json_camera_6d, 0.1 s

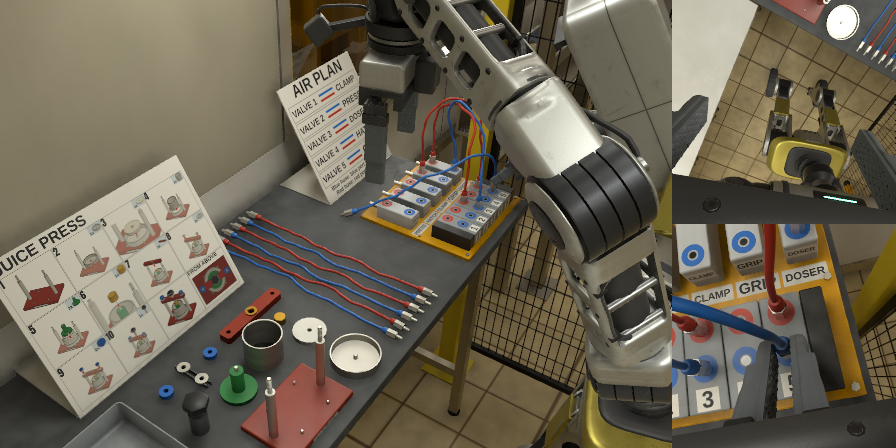R 385 -109 1589, -50 43 75, 57 -49 66, 12. L 64 -90 767, 0 80 60, 35 -56 75, 110. Base. Camera 952, 0 -80 -60
{"right": {"position": [0.385, -0.109, 1.589], "rotation": [-0.651, -0.759, -0.002, 0.571, -0.491, 0.657], "gripper": 0.012}, "left": {"position": [0.064, -0.090, 0.767], "rotation": [-0.935, -0.215, 0.282, 0.355, -0.561, 0.748], "gripper": 0.110}, "base": [0.000, 0.000, 0.000]}

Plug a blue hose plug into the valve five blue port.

{"right": {"position": [0.385, -0.105, 1.592], "rotation": [-0.652, -0.758, 0.002, 0.572, -0.491, 0.657], "gripper": 0.000}, "left": {"position": [0.063, -0.090, 0.767], "rotation": [-0.935, -0.215, 0.283, 0.355, -0.561, 0.748], "gripper": 0.110}, "base": [0.000, 0.000, 0.000]}
